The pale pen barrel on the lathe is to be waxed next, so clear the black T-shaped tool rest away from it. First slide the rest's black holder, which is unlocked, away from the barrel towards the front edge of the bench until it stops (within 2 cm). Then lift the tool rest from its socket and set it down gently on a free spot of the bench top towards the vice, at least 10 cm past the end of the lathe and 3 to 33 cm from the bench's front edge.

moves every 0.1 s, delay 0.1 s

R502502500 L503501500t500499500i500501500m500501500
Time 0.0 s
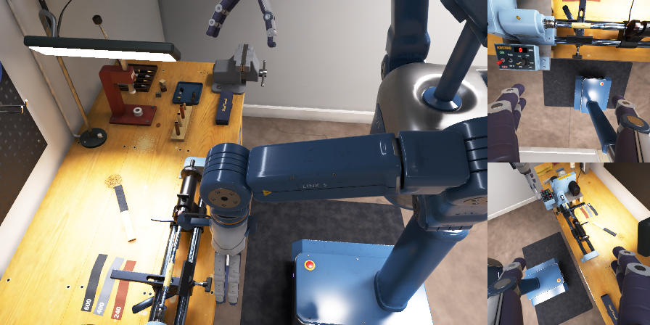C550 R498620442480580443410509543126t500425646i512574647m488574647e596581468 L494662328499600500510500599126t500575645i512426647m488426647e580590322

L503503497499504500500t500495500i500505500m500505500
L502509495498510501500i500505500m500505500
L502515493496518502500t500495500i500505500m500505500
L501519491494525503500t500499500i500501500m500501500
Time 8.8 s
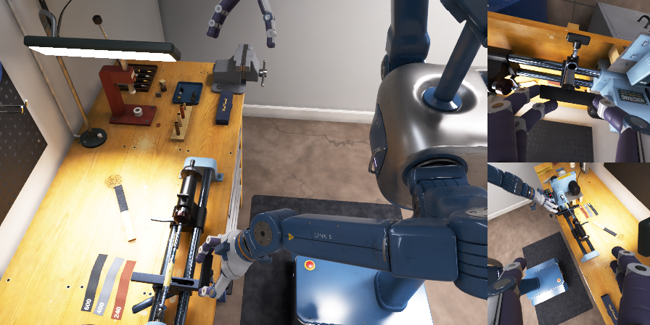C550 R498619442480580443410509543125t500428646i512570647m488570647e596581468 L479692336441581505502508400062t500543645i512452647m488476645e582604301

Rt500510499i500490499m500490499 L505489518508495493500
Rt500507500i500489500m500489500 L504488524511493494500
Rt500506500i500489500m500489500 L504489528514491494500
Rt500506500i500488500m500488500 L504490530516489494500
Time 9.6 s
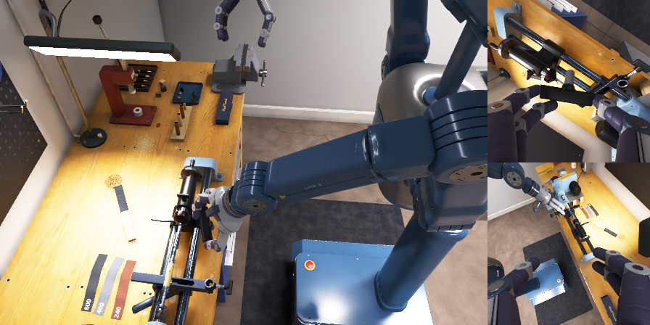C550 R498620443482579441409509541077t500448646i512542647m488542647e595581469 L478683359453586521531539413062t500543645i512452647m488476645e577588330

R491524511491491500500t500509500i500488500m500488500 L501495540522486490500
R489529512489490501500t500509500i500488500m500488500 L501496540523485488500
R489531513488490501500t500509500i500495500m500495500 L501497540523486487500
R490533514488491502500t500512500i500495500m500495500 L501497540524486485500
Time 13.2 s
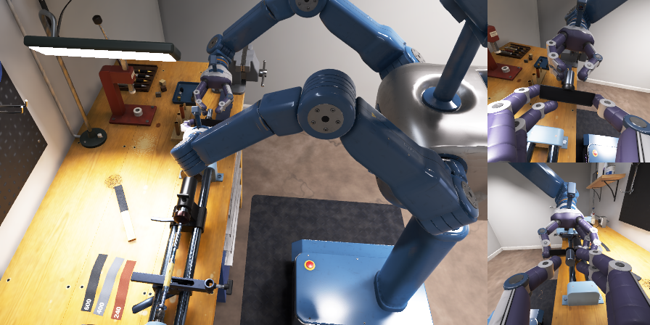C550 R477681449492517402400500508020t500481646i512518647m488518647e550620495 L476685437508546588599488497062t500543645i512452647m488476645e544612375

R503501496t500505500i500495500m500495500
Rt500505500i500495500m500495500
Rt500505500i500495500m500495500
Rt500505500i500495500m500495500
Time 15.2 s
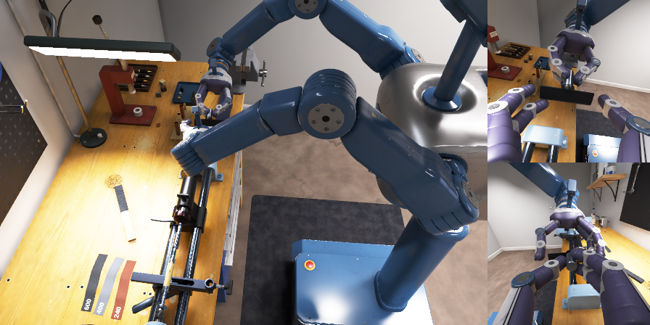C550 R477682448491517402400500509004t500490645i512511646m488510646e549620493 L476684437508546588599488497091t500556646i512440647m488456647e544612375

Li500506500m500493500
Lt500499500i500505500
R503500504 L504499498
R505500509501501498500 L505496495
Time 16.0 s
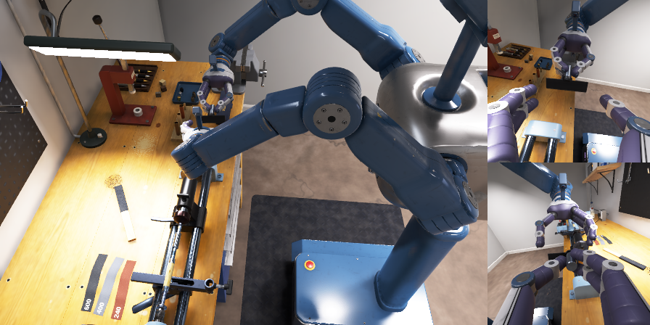C550 R478682453491521403402515512004t500490645i512511646m488510646e551620497 L478681432508546588599489497094t500556646i512444647m488445647e545609372

R507508519508509467500 L507485478
R507510517508511467500 L507487481
R505511515508512467500 L506489485
R504512514508514467500 L505493489
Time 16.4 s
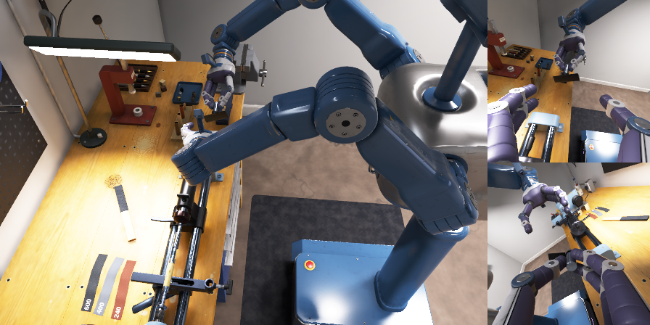C550 R480686461492536407421555528004t500490645i512511646m488510646e555618501 L480675424508546588599489497094t500556646i512444647m488445647e548604365

R503513513508515468500 L504495494
R502513511507516469500
R501513510507517469500
R500514510508518469500 L502501500
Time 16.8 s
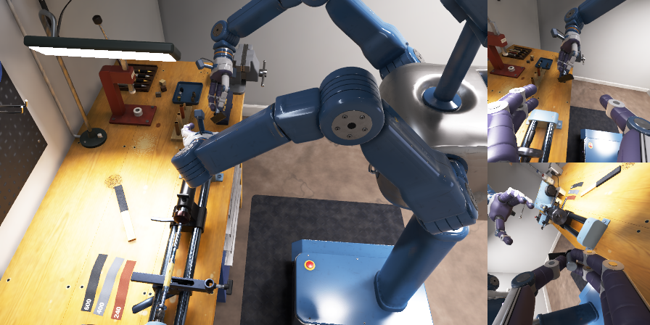C550 R481692466492549413461579548004t500490645i512511646m488510646e556617502 L480673421508546588599489497094t500556646i512444647m488445647e549602363

R499513510509519470500
R499513509509521471500
R499513509508522472500
R498513509508523473500
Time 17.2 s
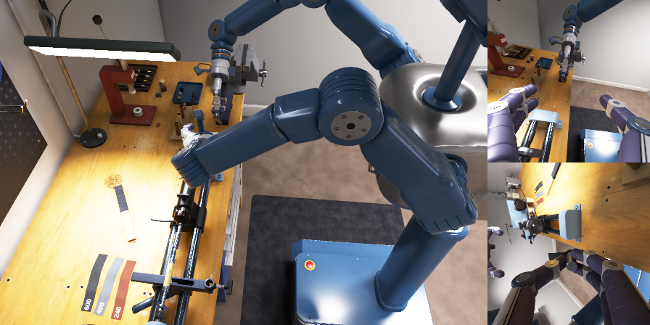C550 R479698470493562422511578562004t500490645i512511646m488510646e555617500 L480674421508546588599488497094t500556646i512444647m488445647e549602363

R497514509508524474500
R496514508509525474500
R496514508509525475500
R496513507508526477500
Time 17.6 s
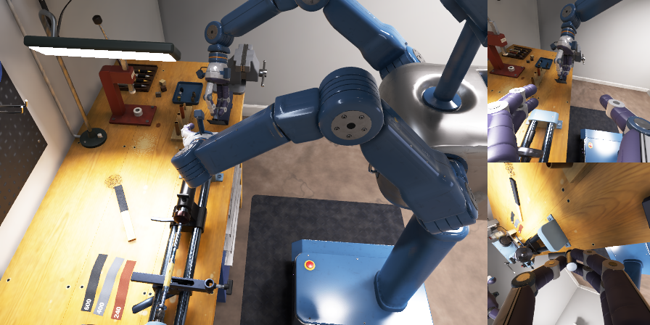C550 R477704473494573432558557558004t500490645i512511646m488510646e553618498 L480674421508546588599488497094t500556646i512444647m488445647e549602363

R497515507508527478500t500509496i500491496
R496516507509528479500
R496517506509528480500
R496518505509529480500
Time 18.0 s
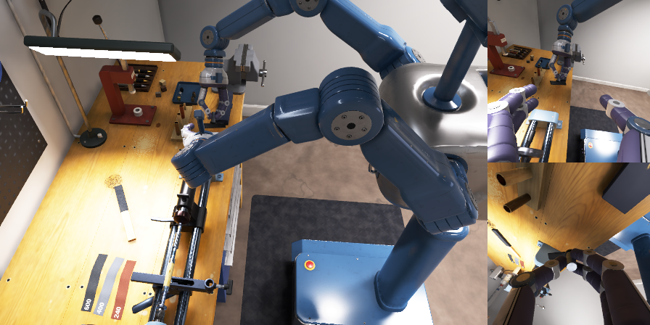C550 R474711477495583444590528534004t500490645i512510646m488510646e550620495 L480674421508546588599488497094t500556646i512444647m488445647e549602363

R496519504508528482500
R497518503508526486500
R499519502506520490500
R500519500503512494500
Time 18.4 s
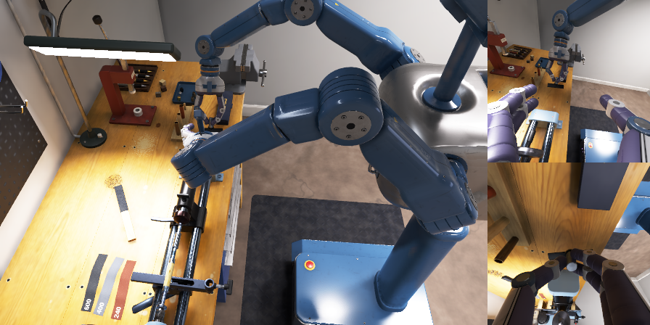C550 R471719478497589455600503499004t500490645i512510646m488510646e547623491 L480674421508546588599488497094t500556646i512444647m488445647e549602363

R501519499
R501514499501502500500
R502509499
R503503500
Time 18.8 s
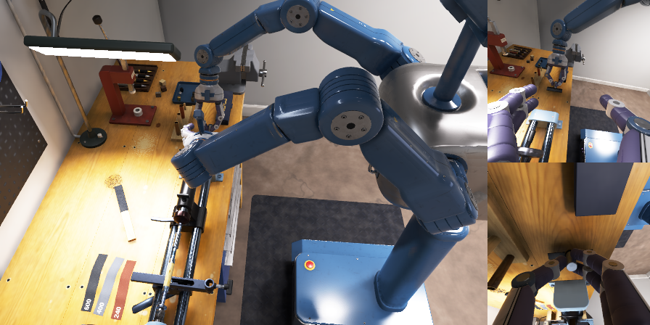C550 R471726478497590457600499491004t500490645i512510646m488510646e544628489 L480674421508546588599488497094t500556646i512444647m488445647e549602363

hold
hold
hold
R502501500
R502503499
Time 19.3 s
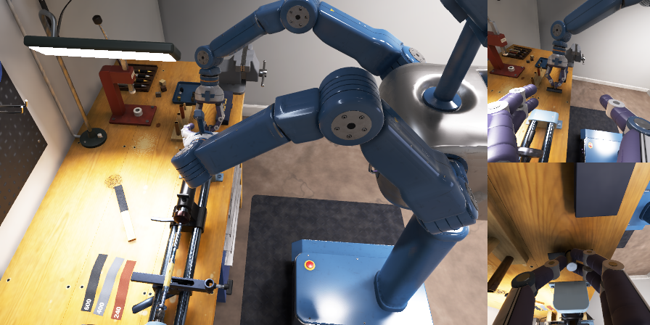C550 R471726478497590457600500491004t500490645i512510646m488510646e544628489 L480673421508546588599488497094t500556646i512444647m488445647e549602363

R502504499
R502504499
R503504500499500501500
R503503500
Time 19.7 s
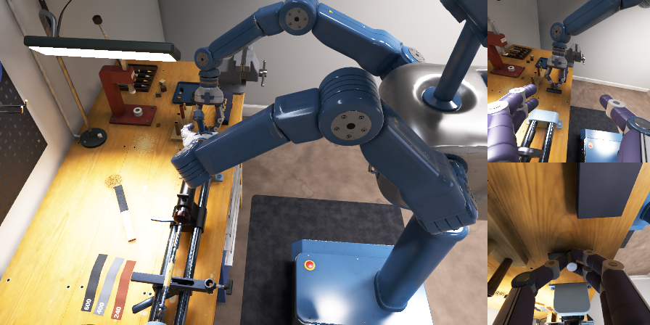C550 R470728478497590457600500491004t500490645i512510646m488510646e543629489 L480674421508546588599488497094t500556646i512444647m488445647e549602363

R503503500
R503503500
R503504500
R503500500 L503501500
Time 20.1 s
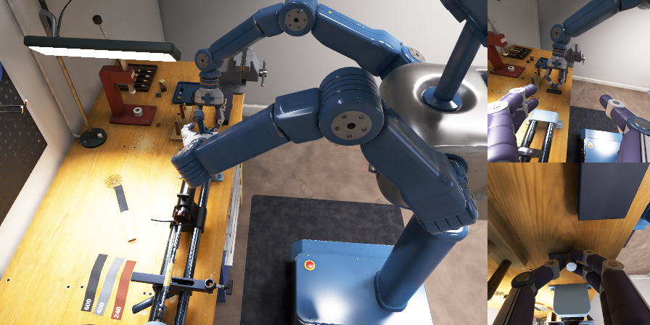C550 R470729478496590457600500492003t500490645i512510646m488509646e543630489 L480673421508546588599489497094t500556646i512444647m488445647e549602363

L502501500
hold
hold
hold
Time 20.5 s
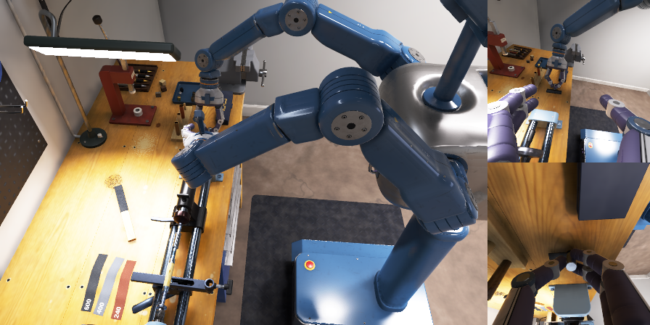C550 R470729478496590457600500492003t500489645i512510646m488509646e543630489 L480674421508546588599488497094t500556646i512444647m488445647e549602363

hold
Rt500506498i500494498m500496499
Rt500501500i500499500m500499500
Rt500498500i500502500m500501500
Rt500497500i500504500m500504500
Rt500493500i500507500m500507500
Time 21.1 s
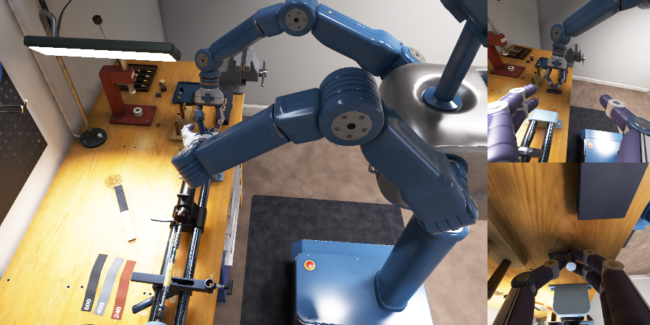C550 R470729477496590457600500492006t500488646i512511646m488510646e543630489 L480674421508546588599488497094t500556646i512444647m488445647e549602363

Rt500488500i500512500m500513500
Rt500491500i500509500m500511500
Rm500507500
Ri500501500m500502500
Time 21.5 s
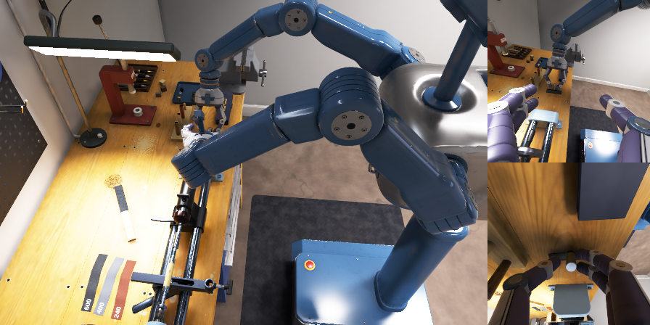C550 R470729478496590457600500492026t500478646i512521646m488521646e543630489 L480674421508546588599488497094t500556646i512444647m488445647e549602363

hold
R503499501
R503496502
R503493504
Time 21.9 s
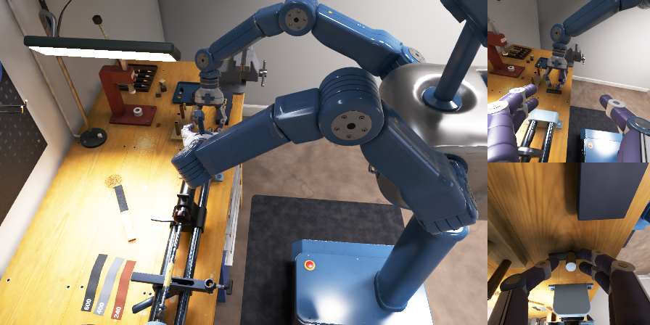C550 R470729478496590457600500492029t500477645i512522646m488523646e543630489 L480674421508546588599488497094t500556646i512444647m488445647e549602363

R503487506
R503482508
R504478509
R504476510
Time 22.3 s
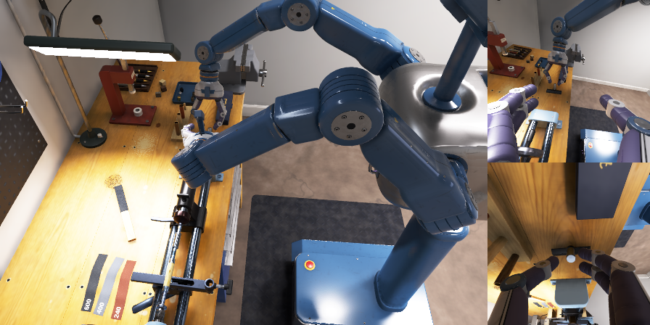C550 R471723480496590457600500492029t500477645i512522646m488523646e545627491 L480674421508546588599488497094t500556646i512444647m488445647e549602363

R504476510
R504478509
R503484506
R503489504
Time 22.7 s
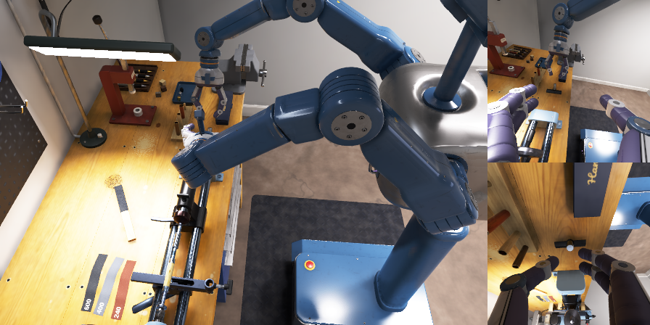C550 R471713484496590457600501492029t500477645i512522646m488523646e548622493 L480674421508546588599488497094t500556646i512444647m488445647e549602363

hold
hold
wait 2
R503500500
hold
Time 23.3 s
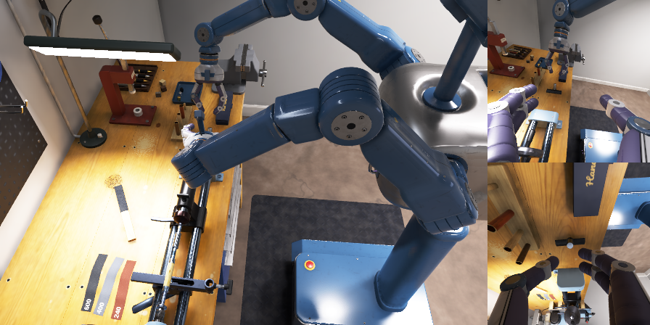C550 R471711485496590457600500492029t500477645i512522646m488523646e549621493 L480674421508546588599488497094t500556646i512444647m488445647e549602363

R502500500
hold
hold
hold
hold
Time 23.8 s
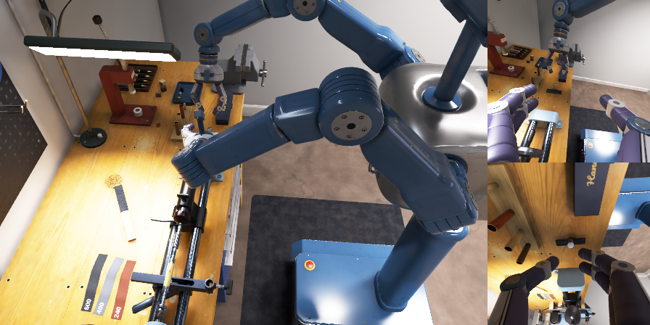C550 R471711485496590457600500492029t500477645i512522646m488523646e549622493 L480674421508546588599488497094t500556646i512444647m488445647e549602363

hold
hold
hold
hold
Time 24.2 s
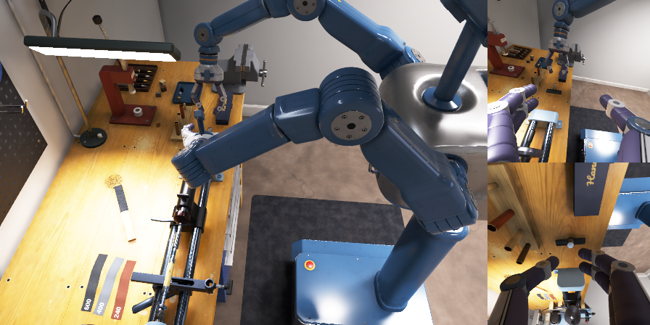C550 R471711485496590457600500492029t500477645i512522646m488523646e549622493 L480674421508546588599488497094t500556646i512444647m488445647e549602363

hold
hold
hold
hold
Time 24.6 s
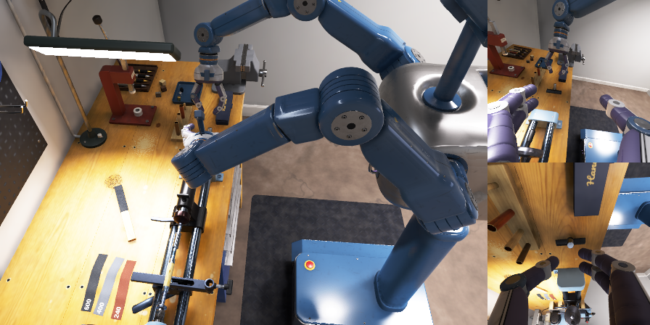C550 R471711485496590457600500492029t500477645i512522646m488523646e549622493 L480674421508546588599488497094t500556646i512444647m488445647e549602363

hold
hold
hold
hold
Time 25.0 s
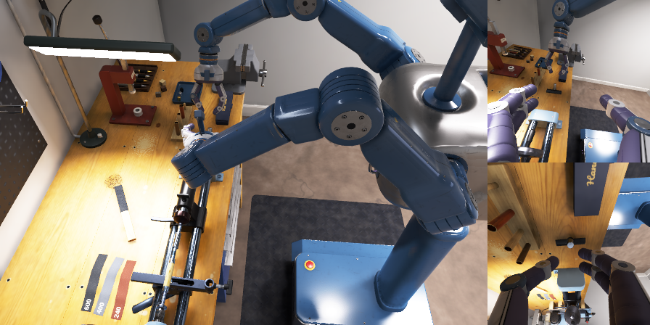C550 R471711485496590457600500492029t500477645i512522646m488523646e549622493 L480674421508546588599488497094t500556646i512444647m488445647e549602363

done
